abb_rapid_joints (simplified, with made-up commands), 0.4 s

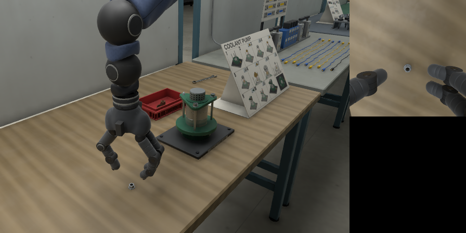R joints -8 101 -17 114 -62 -1 -19, 484 -680 63, 1 0 -100, -67 74 -1, 62, tips 0 -44 172, 15 40 170, -15 41 172. Torso joints 745. Base. Camera 707 -111 520, -47 -75 -46, -85 53 0
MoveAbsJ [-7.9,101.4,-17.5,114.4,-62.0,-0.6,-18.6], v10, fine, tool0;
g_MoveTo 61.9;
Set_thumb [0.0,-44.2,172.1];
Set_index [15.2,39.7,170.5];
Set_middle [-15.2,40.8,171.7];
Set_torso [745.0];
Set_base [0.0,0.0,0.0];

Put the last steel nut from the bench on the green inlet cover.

MoveAbsJ [-8.9,99.9,-16.8,113.6,-62.3,-1.6,-18.4], v40, fine, tool0;
g_MoveTo 33.0;
Set_thumb [0.0,-31.8,158.4];
Set_index [15.2,25.3,159.9];
Set_middle [-15.2,22.6,160.2];
